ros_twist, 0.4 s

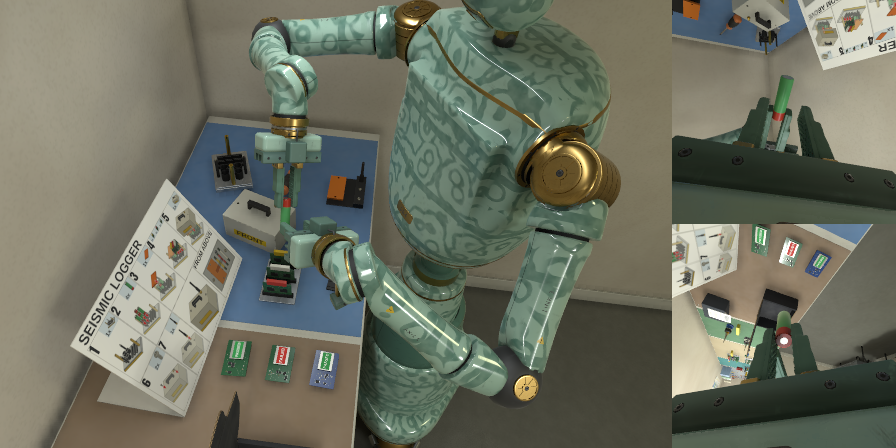R 406 -15 394, 24 47 -85, -96 1 -26, 17. L 409 51 388, 12 -89 -45, 96 0 26, 34. Base. Camera 596 579 1040, -29 -59 -75, -92 40 5

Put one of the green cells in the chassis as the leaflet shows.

right_twist: {linear: {x: -0.003, y: -0.031, z: 0.000}, angular: {x: 0.00, y: 0.00, z: 0.00}}
right_gripper: {position: 0.011}
left_twist: {linear: {x: -0.016, y: -0.014, z: -0.028}, angular: {x: 0.12, y: -0.15, z: -0.12}}
left_gripper: {position: 0.034}
cmd_vel: {linear: {x: 0.000, y: 0.000}, angular: {z: 0.000}}
